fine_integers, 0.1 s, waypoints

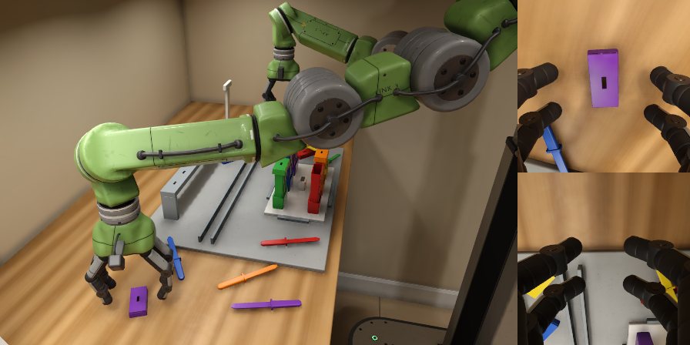R 508 -302 108, 0 0 -100, -100 0 0, 32, tips 18 -24 147, 18 24 146, -18 24 147, -18 -24 147. L 623 417 39, 0 0 -100, 93 36 0, 72, tips 18 44 146, 18 -44 147, -18 -45 147, -18 44 147. Base. Camera 297 865 549, 21 -85 -49, -97 -24 0
50830,-30247,10821,22207,-22214,-32,3209,1842,-2420,14671,1842,2389,14646,-1842,2447,14663,-1842,-2443,14660,62266,41682,3908,-17766,-25867,11,7206,1795,4405,14629,1842,-4401,14661,-1842,-4481,14662,-1842,4447,14652,0,0,0

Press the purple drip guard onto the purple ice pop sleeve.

50820,-30259,10827,22157,-22249,-33,3256,1842,-2408,14677,1842,2421,14654,-1842,2414,14689,-1842,-2394,14686,62251,41602,3867,-17774,-25864,5,7212,1797,4263,14629,1842,-4265,14661,-1842,-4313,14662,-1842,4312,14653,-58,40,0
